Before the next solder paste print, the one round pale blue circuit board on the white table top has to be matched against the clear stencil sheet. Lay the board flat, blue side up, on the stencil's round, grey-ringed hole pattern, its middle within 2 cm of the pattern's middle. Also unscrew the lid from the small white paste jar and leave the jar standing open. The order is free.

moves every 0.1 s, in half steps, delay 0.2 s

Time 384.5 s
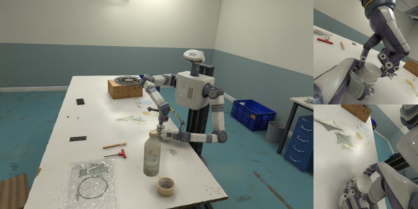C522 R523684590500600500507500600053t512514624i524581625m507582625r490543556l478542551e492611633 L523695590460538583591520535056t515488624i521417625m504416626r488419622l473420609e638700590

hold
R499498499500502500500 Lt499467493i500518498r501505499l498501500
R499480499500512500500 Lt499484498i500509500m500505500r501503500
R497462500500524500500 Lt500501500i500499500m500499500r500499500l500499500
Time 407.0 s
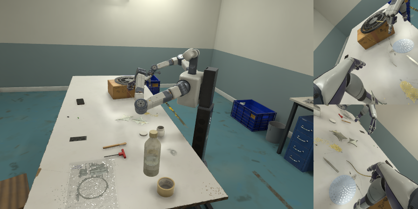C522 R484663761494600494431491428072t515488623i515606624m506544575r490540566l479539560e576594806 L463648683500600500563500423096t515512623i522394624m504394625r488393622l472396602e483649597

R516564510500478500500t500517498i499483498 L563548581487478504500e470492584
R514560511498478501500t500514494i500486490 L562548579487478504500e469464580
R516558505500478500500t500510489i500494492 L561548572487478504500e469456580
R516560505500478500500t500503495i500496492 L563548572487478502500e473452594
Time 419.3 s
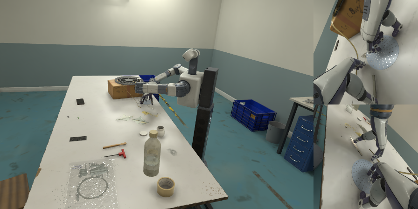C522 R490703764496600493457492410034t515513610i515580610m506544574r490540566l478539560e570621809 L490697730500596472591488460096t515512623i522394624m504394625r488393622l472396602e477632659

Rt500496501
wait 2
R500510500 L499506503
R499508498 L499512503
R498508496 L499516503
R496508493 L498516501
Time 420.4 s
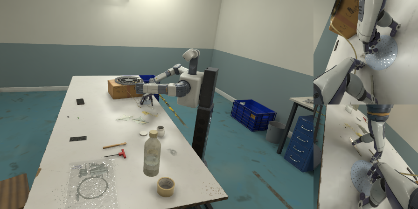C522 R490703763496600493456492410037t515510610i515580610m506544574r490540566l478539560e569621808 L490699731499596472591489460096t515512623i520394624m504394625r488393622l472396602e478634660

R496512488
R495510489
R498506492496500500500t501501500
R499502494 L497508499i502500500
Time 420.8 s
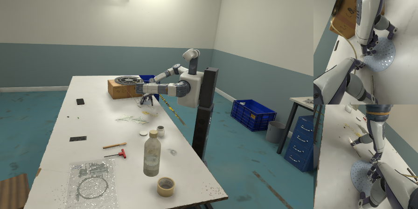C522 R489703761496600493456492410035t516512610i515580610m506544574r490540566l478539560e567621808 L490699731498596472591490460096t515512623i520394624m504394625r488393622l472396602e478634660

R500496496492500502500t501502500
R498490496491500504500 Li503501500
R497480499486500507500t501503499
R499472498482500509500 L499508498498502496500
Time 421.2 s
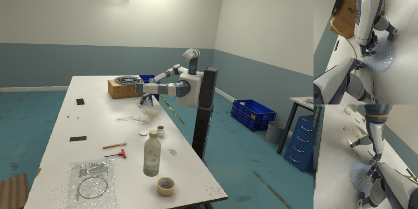C522 R489702760495599490457489411035t517511611i515580610m506544574r490540566l478539560e568621808 L490699731498596472591490460096t515512623i520394624m504394625r488393622l472396602e478634660

R499466498480500510500t500504498 Li504502501
R498462496479500511500t500503498 L502508499i504503501
R497462495476500510500t500503498
R496466493474500511500t500503498 Li505503501
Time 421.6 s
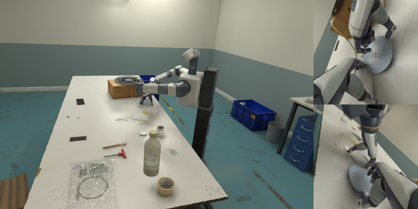C522 R488696760489597478458475413035t518512610i515580610m506544574r490540566l478539560e573624810 L490699731498596472591490459096t515512623i520394623m504394625r488393622l472396602e478634660

R496464491473500513500 Li505504501
R493462490473500513500 Li505506502
R494462487473498513500t499501500 Li505508503
R493466486472500512500t498500501 Li505510503
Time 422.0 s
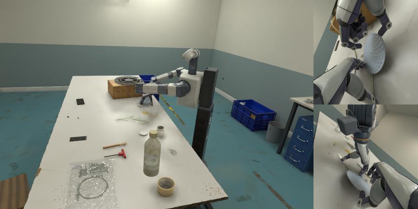C522 R488688758481590461460457419033t518514608i515580610m506544574r490540566l478539560e578629812 L490699731498596472591490460096t515512623i520393623m504394625r488393622l472396602e478634660

R493470486472500512500 Li505512503
R490474485475500513500 Li504514504
R489482483479500511500t499500501
R492490484482500509500t499499501
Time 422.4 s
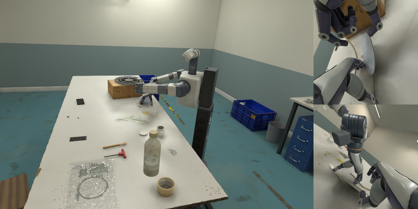C522 R486680755474579445465439429033t517514609i515580610m506544574r490540566l478539560e581634812 L489699731498596473591491460096t515512623i521396624m504394625r488393622l472396602e478634660

R492498484487500506500
R491506487493500504500
R494506492 Li503510502
hold
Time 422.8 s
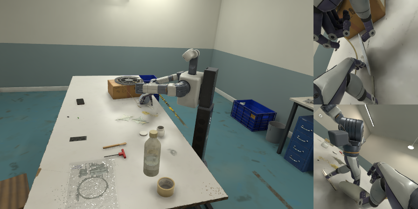C522 R484678751469571437469430436033t516513610i515580610m506544574r490540566l478539560e580639811 L489699731498596473591491460096t515512623i521399626m504394625r488393622l472396602e478634660

R500500500
hold
hold
hold
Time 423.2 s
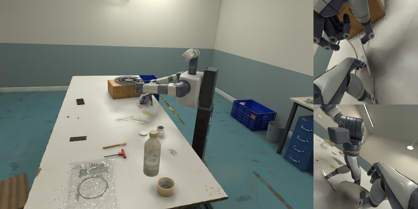C522 R484678750469571437469429436034t516513610i515580610m506544574r490540566l478539560e580641811 L489699731498596473591491460096t515512623i522399626m504394625r488393622l472396602e478634660

Li502509502
R499502503
hold
hold
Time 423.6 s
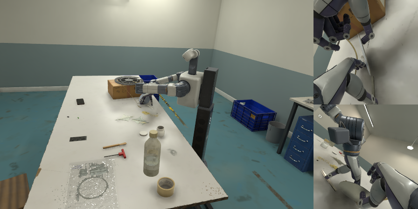C522 R484678750469571437469430436034t516513610i515580610m506544574r490540566l478539560e580641811 L489699731498596473591491459096t515512623i522399626m504394625r488393622l472396602e478634660

hold
Li501510502
hold
hold
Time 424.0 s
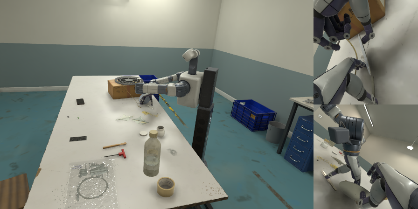C522 R484678750469571437469430436034t516513610i515580610m506544574r490540566l478539560e580641811 L489699731498596473591491459096t515512623i522399626m504394625r488393622l472396602e478634660

hold
hold
hold
hold
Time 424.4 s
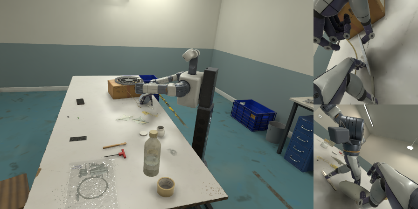C522 R484678750469571437469430436034t516513610i515580610m506544574r490540566l478539560e580641811 L489699731498596473591491459096t515512623i521399626m504394625r488393622l472396602e478634660

hold
hold
hold
R498502501t500501499i500499499
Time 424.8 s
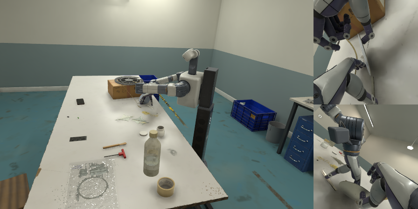C522 R484678750469571437469430436034t516513610i515580610m506544574r490540566l478539560e580641811 L489699731498596473591491459096t515512623i521399626m504394625r488393622l472396602e478634660

R496510496t500505497i501495497
R496516491
R496518493t501504498i501496499
R496516497t501505499i501495500
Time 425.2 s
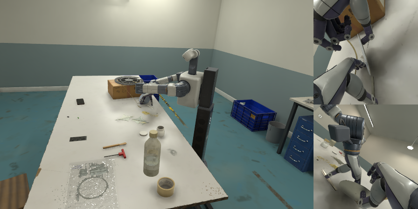C522 R483680749469571437469429436029t516516608i516577608m506544574r490540566l478539560e579641811 L489699731498596473591491459096t515512623i521399626m504394625r488393622l472396602e478634660

R497512499i501495500 Li501509502
R500508500t500504500i500495500
R502506504i500495500
R501506506i500495500
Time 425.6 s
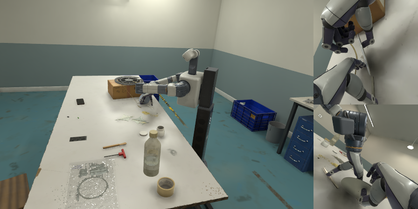C522 R483682749469571437469429436021t517521606i517571608m506544574r490540566l478539560e578643810 L489699731498596473591491459096t515512623i521399626m504394625r488393622l472396602e478634660

R500506504t501501500i501495500
R502506504t501504500i501495500
R502504504t501504500i501495500
R501504506t500505500i500495500
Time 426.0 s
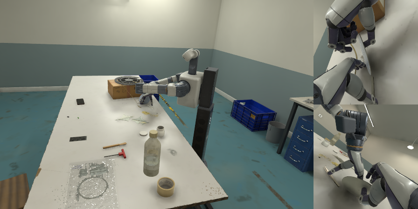C522 R483684750469571437469429436016t517523607i518566608m506544574r490540566l478539560e579643810 L490699731498596473591491459096t515512623i521399626m504394625r488393622l472396602e478634660

R500504504t500504500i500495500
R500504504t500504500i500495500
Rt500504500i500495500
R500502504t500501500i500495500
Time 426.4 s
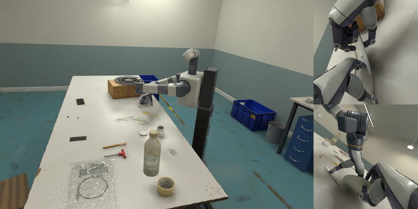C522 R484684750469571437469429436008t517528607i518560608m506544574r490540566l478539560e579644810 L490699731498596473591491459096t515512623i521399626m504394625r488393622l472396602e478634660

R498502505t500498500i501495500
Rt500498499i501495499
R498502501t501506497i501497497r500500499l501500499
Rt502514495i502492494m500500497r500500497l501500497 Li502509502
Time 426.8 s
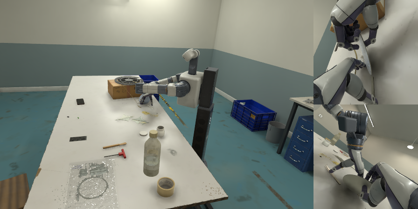C522 R484685751469571437469430436005t517529607i519554608m506543574r490540566l478539560e579644810 L490699731498596473591491459096t515512623i521399626m504394625r488393622l472396602e478634660

R499502503t502519492i503488491
Rt502518491i502488492m500500497r500500497l501500497
Rt501519490i501488493m500500497r500500497l500500498
Rt501521488i502488493m500500497l500500498
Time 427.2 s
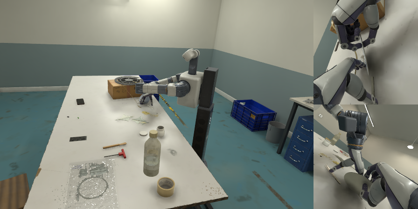C522 R484685752469571437469430436000t518534606i521548604m506545572r490540563l479539557e579644810 L490699731498596473591491459096t515512623i521399626m504394625r488393622l472396602e478634660

R499500498i503487492m500500497r500500497l500500498
Rm500500497l501501498
Rm500500497r500501497l500501498
Rt502520486m500500497l500501498
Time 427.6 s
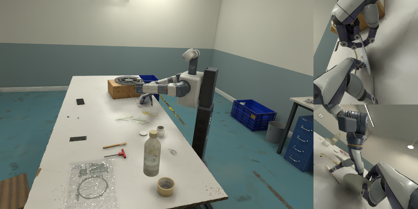C522 R484685752469571437469430436000t518535608i520547605m506546569r491540560l479539554e579644810 L490699731498596473591491459096t515512623i521399626m504394625r488393622l472396602e478634660

hold
R499496503m500500497r499501498l500501499e500492500 L510504493
R504484507e502486504 L522490487
R504474513 L533472481
